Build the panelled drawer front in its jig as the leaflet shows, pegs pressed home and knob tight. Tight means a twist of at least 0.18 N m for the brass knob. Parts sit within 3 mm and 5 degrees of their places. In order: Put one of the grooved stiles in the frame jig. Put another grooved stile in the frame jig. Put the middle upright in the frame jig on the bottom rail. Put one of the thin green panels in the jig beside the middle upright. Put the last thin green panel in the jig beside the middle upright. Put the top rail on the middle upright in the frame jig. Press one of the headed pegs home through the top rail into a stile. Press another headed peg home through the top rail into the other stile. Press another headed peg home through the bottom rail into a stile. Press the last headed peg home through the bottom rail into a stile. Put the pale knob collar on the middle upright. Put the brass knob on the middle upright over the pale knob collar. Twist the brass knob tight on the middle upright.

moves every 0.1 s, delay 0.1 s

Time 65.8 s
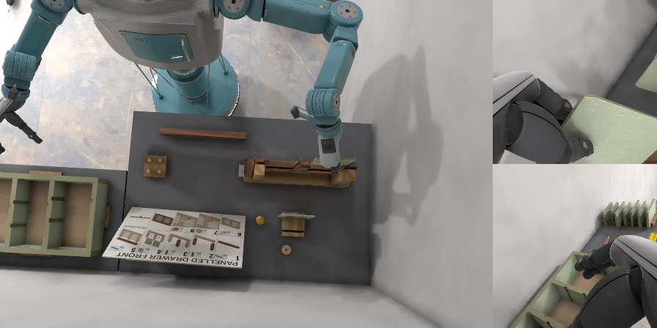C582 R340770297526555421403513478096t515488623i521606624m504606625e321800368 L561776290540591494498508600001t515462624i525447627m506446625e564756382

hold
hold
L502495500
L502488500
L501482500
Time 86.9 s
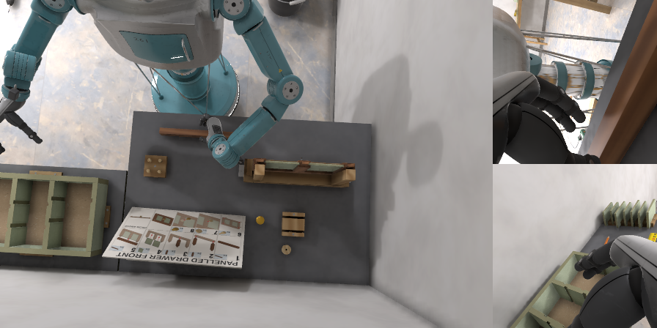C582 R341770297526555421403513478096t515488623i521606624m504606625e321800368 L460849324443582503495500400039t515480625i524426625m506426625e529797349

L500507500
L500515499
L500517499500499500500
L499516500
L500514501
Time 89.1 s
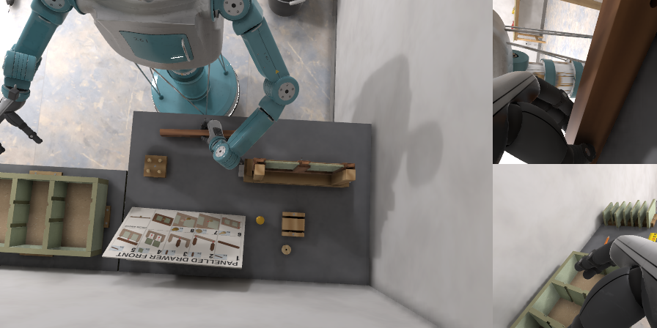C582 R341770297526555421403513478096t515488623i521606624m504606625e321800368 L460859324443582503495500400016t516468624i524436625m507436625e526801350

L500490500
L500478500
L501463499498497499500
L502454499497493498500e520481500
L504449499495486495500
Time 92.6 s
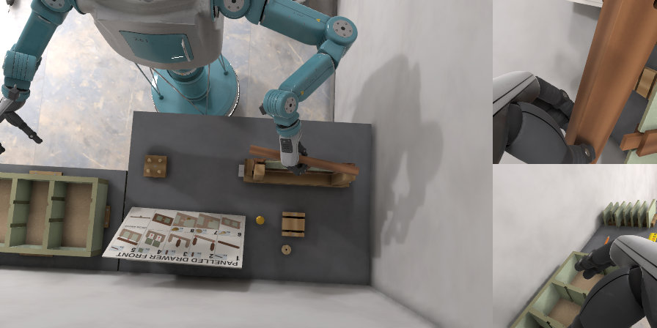C582 R341770297526555421403513478096t515488623i521606624m504606625e321800368 L544786291557582494509501600016t515468624i524436625m507436625e561763373

L505518500
L500511500
L499504501500500499500
hold
hold
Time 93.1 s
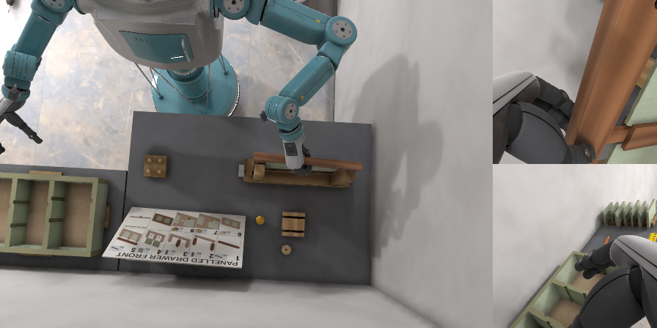C582 R341770297526555421403513478096t515488623i521606624m504606625e321800368 L544790291557582495508501600016t515468624i524436625m507436625e561763374

L500500500
L500501500499498500500
L499503500498496499500
L499504500498497499500
L499505500
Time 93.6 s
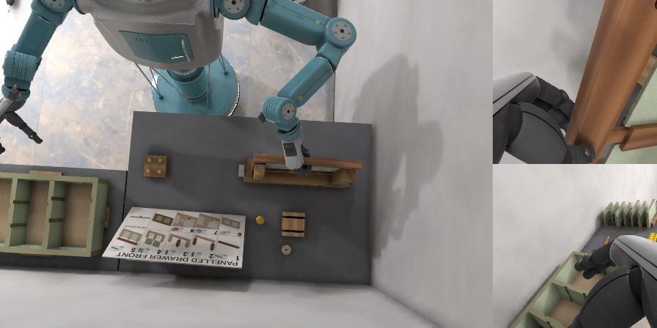C582 R341770297526555421403513478096t515488623i521606624m504606625e321800368 L544792291558581495504503600016t515468624i524436625m507436625e561764374

L500505500
L500505500
L500503500500499500500
hold
hold
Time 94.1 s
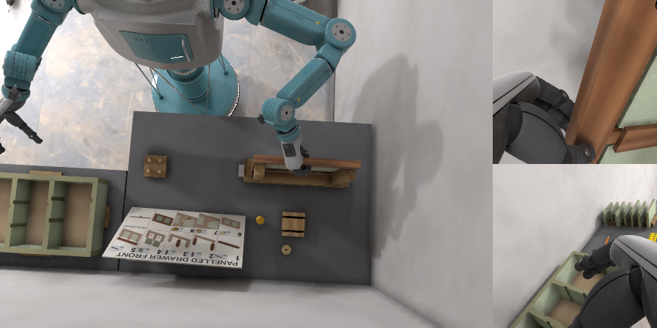C582 R341770297526555421403513478096t515488623i521606624m504606625e321800368 L544794291558581496503503600016t515468624i524436625m507436625e561765374

hold
L500500500
L500503500
L500505500
L499505500
L499505500
L499505500
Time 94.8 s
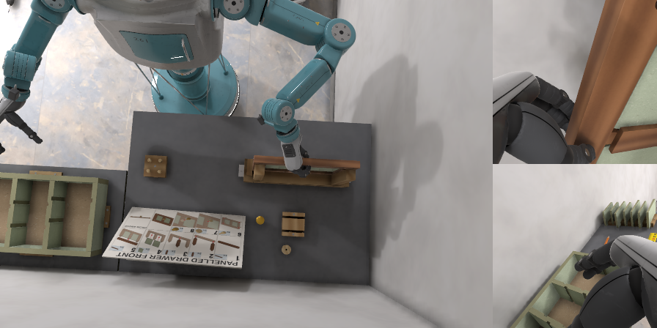C582 R341770297526555421403513478096t515488623i521606624m504606625e321800368 L544796291558581496503503600016t515468624i524436625m507436625e561766374

L500505501
L500505501
L500505500
L500505500
L499504500
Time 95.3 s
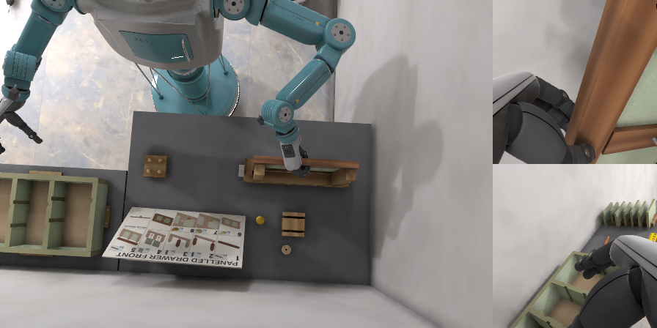C582 R341770297526555421403513478096t515488623i521606624m504606625e321800368 L544799291558581496503503600016t515468624i524436625m507436625e561766374

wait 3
L500501500t501491498i499504499m499506498
Lt501500500i500501500m500501500
Lt500501500i500499500m500499500
Lt500501500i500498500m500498500
Lt500501500i500497500m500498500
Lt500502500i500497500m500497500
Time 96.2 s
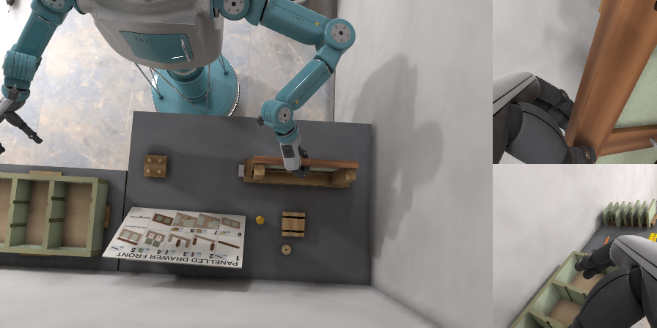C582 R341770297526555421403513478096t515488623i521606624m504606625e321800368 L544800291558581496503503600021t514470624i524434625m507434625e561766374

hold
Lt500503500i500501500m500499500
Lt501502500i500501500
Lt501502500i500500501
L500499500t501506500i500494500m500496500
L500497500m500495500
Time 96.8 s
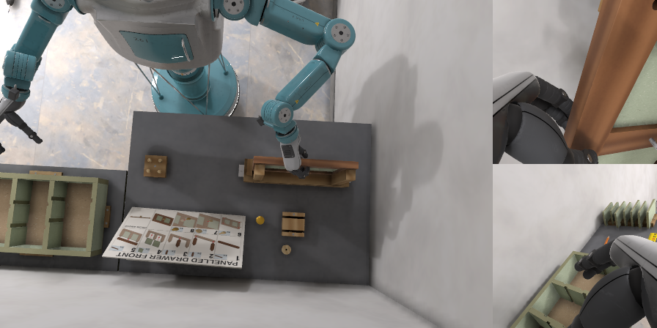C582 R341770297526555421403513478096t515488623i521606624m504606625e321800368 L544799291558581496503503600029t515475624i524431626m507431625e561766374

L500497500t500505500
Lt500502500i500498500
hold
hold
L500490500
L498479500500501500500t500497500i500502500m500503500
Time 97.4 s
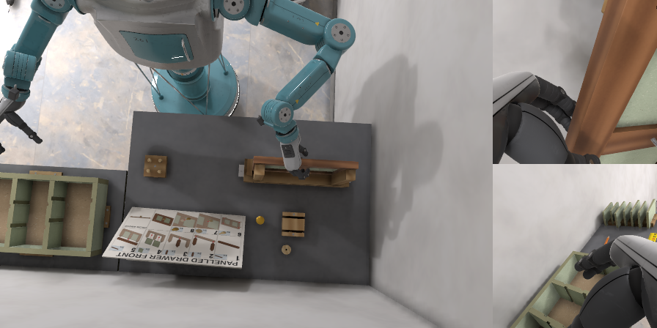C582 R341770297526555421403513478096t515488623i521606624m504606625e321800368 L544798291558581496503503600037t515479624i524427625m507427625e561766374

L490475500501503501500t500494500i500504500m500505500
L480477499502505502500i500504500m500505500
L465481498503508505500t500496500i500504500m500504500
L452486498505511507500t500497499i500501500m500502499
L445493498506512508500t501490498i499504499m499505498
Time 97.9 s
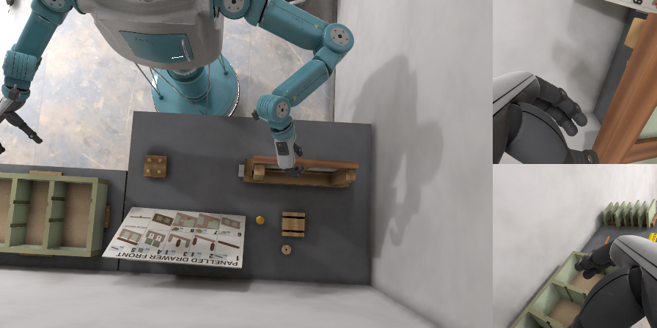C582 R341770297526555421403513478096t515488623i521606624m504606625e321800368 L530787290552585493515499599025t515473624i524432625m507433625e557767366

L442500499506513508500t500499500i500501500m500501500e482509470
L441508500505513508500t501495499i499503499m500503499
L442514502505512508500t500505501i500500501m500498501
L443519502505512508500
L444521502505511508500
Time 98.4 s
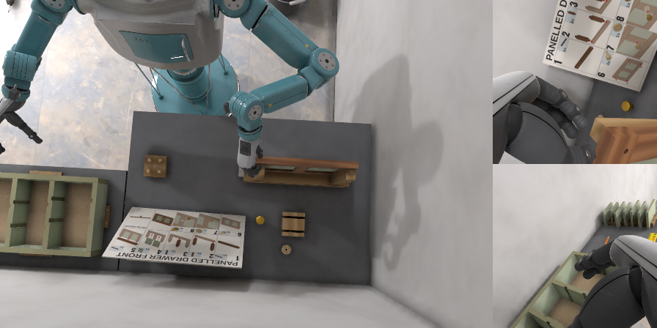C582 R341770297526555421403513478096t515488623i521606624m504606625e321800368 L502790290539592491535494593020t516470624i523434625m506435625e546774351

L445523503505511508500
L446525503505511508500
L447527503505511508500
L447527503504511508500
L448529504504510507500
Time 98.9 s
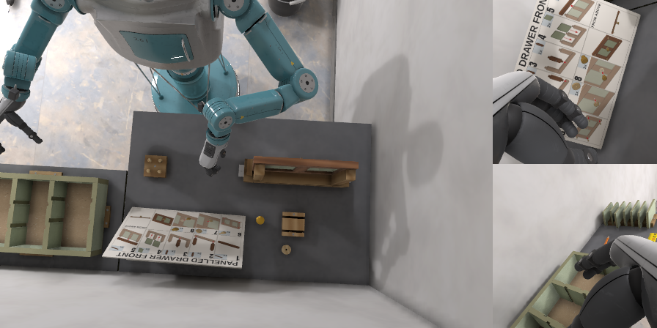C582 R341770297526555421403513478096t515488623i521606624m504606625e321800368 L472803292525597494554492584024t515473624i524434626m506434625e533784343

L449530505504510507500
L450532505503510507500
L451533505503510507500e476518498
L452535507503509507500e476518500
L453537507502508507500
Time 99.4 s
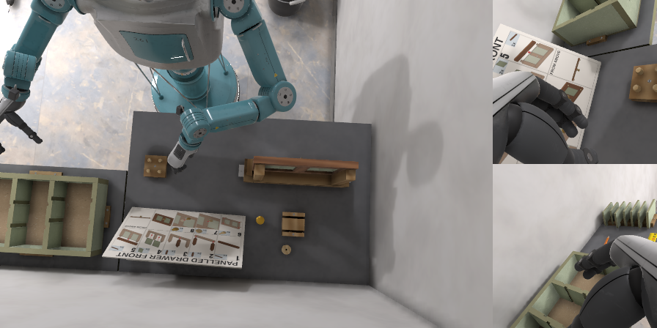C582 R341770297526555421403513478096t515488623i521606624m504606625e321800368 L443822295511599498570494571024t515473624i524434626m506434625e518794340

L455540508501508507500
L458542508501508506500
L465542506501507505500
L473539505501506504500
L485532503
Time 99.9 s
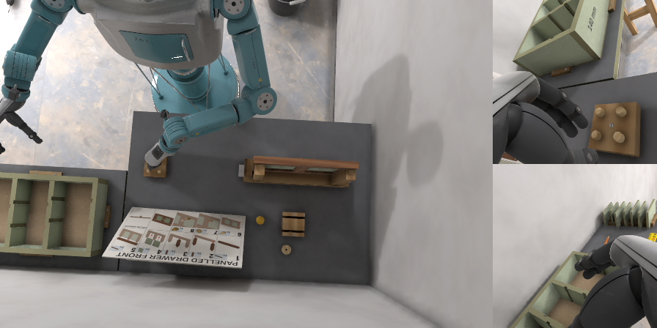C582 R341770297526555421403513478096t515488623i521606624m504606625e321800368 L423841298502600500579499561024t515473624i524434626m506434625e506804344

L495524501
L500513500
L501505499
hold
hold
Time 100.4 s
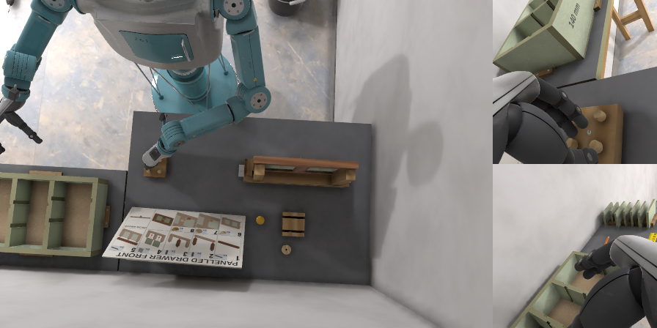C582 R341770297526555421403513478096t515488623i521606624m504606625e321800368 L420850299500600500580500560024t515473624i524434626m506434625e504807345

L500507500
L500514499500500501500
L500517500
L500514500
L500509500
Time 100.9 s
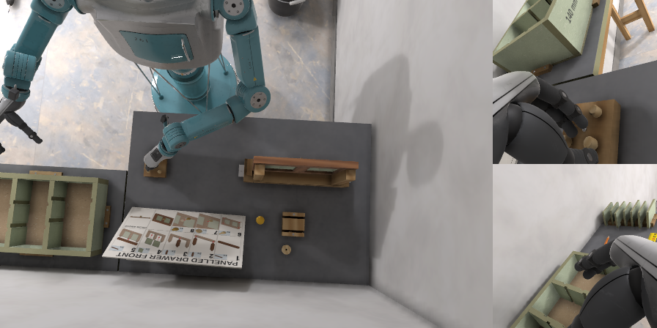C582 R341770297526555421403513478096t515488623i521606624m504606625e321800368 L420855299500600500580500560024t515473624i524434626m506434625e504808347

hold
hold
Lt500497500i500504500m500502500
Lt500495500i500506500m500505500
Li500506500
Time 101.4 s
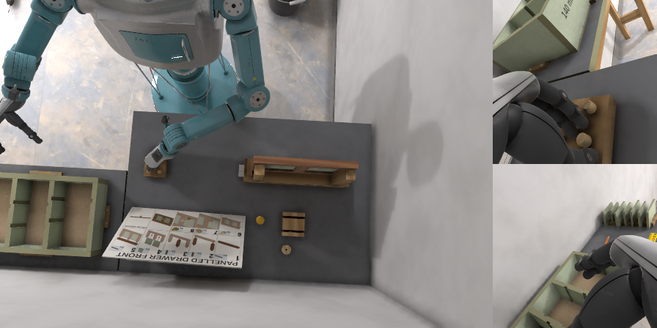C582 R341770297526555421403513478096t515488623i521606624m504606625e321800368 L420857298500600500580501560021t515472624i524436626m506435625e504809347

Lt500496500i500506499m500505500
Lt500496500i500506499m500505500
Li500505500m500505500
Lt500496500i500504500m500505500
Lt500501500i500503500m500500499
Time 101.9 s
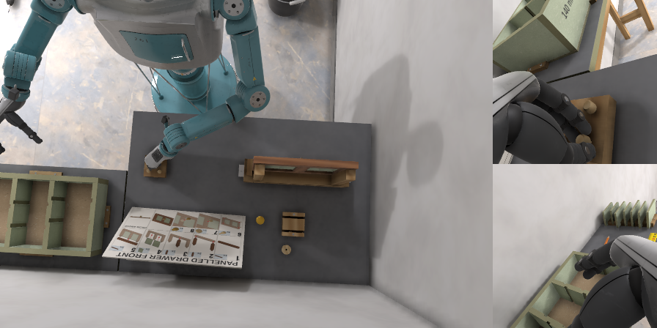C582 R341770297526555421403513478096t515488623i521606624m504606625e321800368 L420857298500600500580501560008t516466624i524444626m506442626e504809347

Lt500496499i500501499m500502499
Lt500492497i499502498m500503498
Lt501490497m500504499
Lt500493498i499502499m500503499
Li499503499m500504498
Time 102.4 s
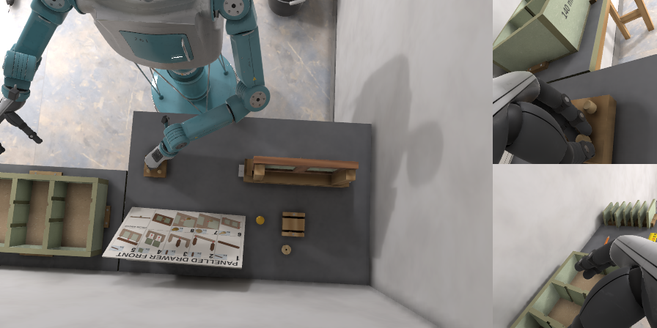C582 R341770297526555421403513478096t515488623i521606624m504606625e321800368 L420857298500600500580501560006t516465624i524444625m506442625e504809347

hold
hold
L500489500t500493498
L503480501
L517478503496498504500i500504499
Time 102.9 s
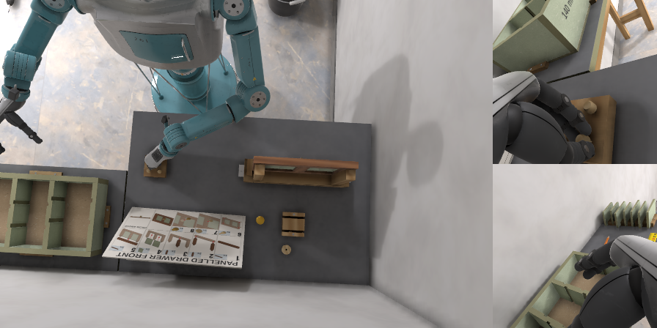C582 R341770297526555421403513478096t515488623i521606624m504606625e321800368 L421852299499600499580501560006t516465624i523445625m507442625e505808346

L533482507493497508500
L549491511489497511500t501492498i499504499m499505498
L557498513487496513500t501491497
L561501513486496513500
L561500512485496513500m500505498
